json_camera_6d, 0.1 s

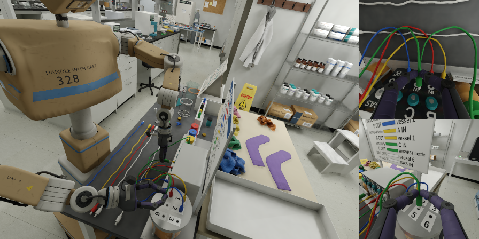R -55 253 571, 89 14 43, 29 57 -77, 1, tips 0 -9 146, 0 9 146. L -79 189 811, -8 91 40, 17 -38 91, 1, tips 0 8 146, 0 -9 146. Base. Camera 752, 16 -81 -57
{"right": {"position": [-0.055, 0.253, 0.571], "rotation": [0.355, -0.810, -0.467, 0.286, 0.570, -0.770], "gripper": 0.001, "thumb": [0.000, -0.009, 0.146], "index": [0.000, 0.009, 0.146]}, "left": {"position": [-0.079, 0.189, 0.811], "rotation": [-0.982, -0.141, 0.129, 0.174, -0.384, 0.907], "gripper": 0.001, "thumb": [0.000, 0.008, 0.146], "index": [0.000, -0.009, 0.146]}, "base": [0.000, 0.000, 0.000]}

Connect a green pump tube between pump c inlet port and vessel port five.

{"right": {"position": [-0.045, 0.266, 0.581], "rotation": [0.326, -0.796, -0.509, 0.249, 0.592, -0.766], "gripper": 0.000, "thumb": [0.000, 0.000, 0.142], "index": [0.000, -0.005, 0.140]}, "left": {"position": [-0.079, 0.212, 0.815], "rotation": [-0.971, -0.126, 0.205, 0.238, -0.398, 0.886], "gripper": 0.000, "thumb": [0.000, -0.007, 0.139], "index": [0.000, 0.013, 0.135]}, "base": [0.000, 0.000, 0.000]}
